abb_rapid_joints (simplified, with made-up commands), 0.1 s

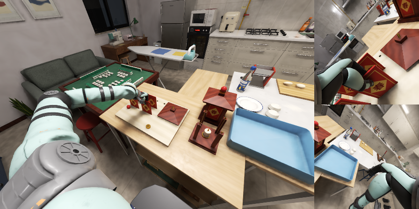R joints 93 103 -48 131 -129 120 -146, 379 -321 427, -1 0 -100, 92 -40 -1, 81, tips 13 -10 103, 18 89 104, 3 90 105. L joints 36 84 -45 101 68 -47 57, 519 431 119, 6 0 -100, -100 -6 -6, 0, tips 13 -32 104, 17 -44 106, 3 -45 105. Torso joints 258. Base. Head 33 38. Camera 122 47 610, 59 43 -68, 54 -84 -6
T_ROB_R: MoveAbsJ [92.9,102.8,-47.7,130.6,-129.1,119.6,-146.3], v10, fine, tool0;
T_ROB_R: g_MoveTo 80.6;
T_ROB_R: Set_thumb [12.6,-10.3,103.3];
T_ROB_R: Set_index [17.8,89.0,104.3];
T_ROB_R: Set_middle [3.4,89.6,105.3];
T_ROB_L: MoveAbsJ [36.1,84.4,-45.0,100.6,68.0,-47.3,56.7], v10, fine, tool0;
T_ROB_L: g_MoveTo 0.0;
T_ROB_L: Set_thumb [12.6,-32.4,104.1];
T_ROB_L: Set_index [17.0,-44.1,105.7];
T_ROB_L: Set_middle [3.0,-45.4,105.3];
Set_torso [258.4];
Set_base [0.0,0.0,0.0];
Set_head [32.8,38.0];

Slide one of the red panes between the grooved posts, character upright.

T_ROB_R: MoveAbsJ [92.9,102.9,-47.6,130.6,-129.0,119.5,-146.2], v10, fine, tool0;
T_ROB_L: MoveAbsJ [37.2,86.3,-44.4,102.1,70.6,-48.8,56.7], v80, fine, tool0;
T_ROB_L: Set_thumb [13.5,-42.6,101.7];
T_ROB_L: Set_index [16.7,-38.6,103.2];
T_ROB_L: Set_middle [3.3,-41.7,103.6];
Set_base [0.0,-0.1,0.0];
Set_head [32.7,37.9];
